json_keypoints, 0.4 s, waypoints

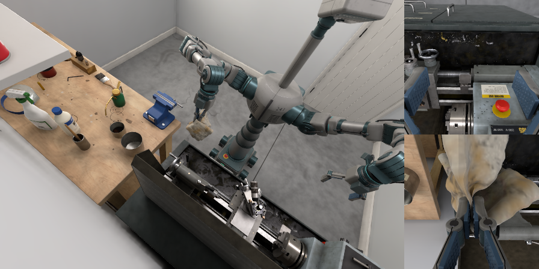R 483 -207 1185, 28 3 -96, -10 100 0, 2. L 410 381 1232, 0 0 -100, 0 100 0, 96. Base. Camera 916 22 1837, -50 -22 -84, -59 79 15
{"right": {"points": [448.5, -210.3, 1300.2, 483.7, -217.9, 1185.2, 481.5, -195.6, 1185.2]}, "left": {"points": [410.7, 381.7, 1352.0, 410.5, 439.4, 1231.8, 410.5, 323.4, 1232.1]}, "base": [0.0, 0.0, 0.000]}

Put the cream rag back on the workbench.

{"right": {"points": [447.3, -209.2, 1300.0, 483.7, -215.4, 1185.4, 481.8, -195.5, 1185.5]}, "left": {"points": [410.7, 382.8, 1351.5, 410.5, 440.7, 1231.4, 410.6, 324.7, 1231.6]}, "base": [1.4, -37.5, 0.000]}
